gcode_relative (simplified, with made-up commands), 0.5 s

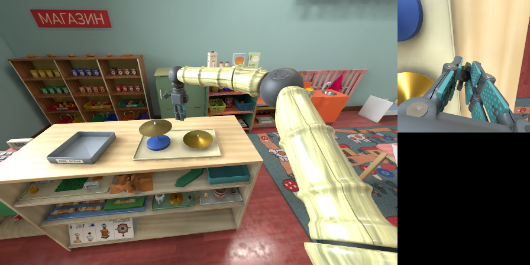R 908 40 91, -1 0 -100, 93 -36 -1, 17. Base. Camera 139 -7 501, 82 -6 -57, -8 -100 0

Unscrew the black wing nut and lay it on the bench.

G91 G1 X20.8 Y-6.9 Z-62.4 A0.1 B0.1 C-10.6 S0.0
